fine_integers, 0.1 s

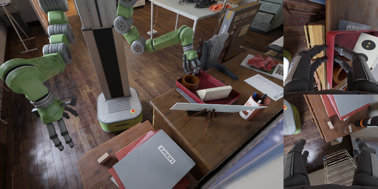R 666 -166 302, 11 11 -99, 99 3 11, 126, tips 18 -74 147, 18 74 147, -18 74 147, -18 -74 147. L 345 541 196, 48 18 -86, 81 29 51, 16, tips 18 16 146, 18 -16 146, -18 -16 146, -18 16 147. Camera 1008 66 784, -68 12 -72, 22 98 -4
66572,-16634,30174,-21755,-22495,-2468,12610,1842,-7382,14668,1842,7365,14673,-1842,7365,14673,-1842,-7363,14674,34461,54053,19644,15898,22671,6244,1552,1843,1557,14643,1843,-1595,14638,-1842,-1593,14637,-1842,1612,14662

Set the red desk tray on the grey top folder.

66564,-16645,30168,-21756,-22495,-2471,12610,1842,-7381,14668,1842,7362,14674,-1842,7362,14675,-1842,-7362,14675,34455,54031,19653,15905,22666,6223,1000,1843,1207,14643,1842,-1246,14639,-1842,-1245,14639,-1842,1213,14663
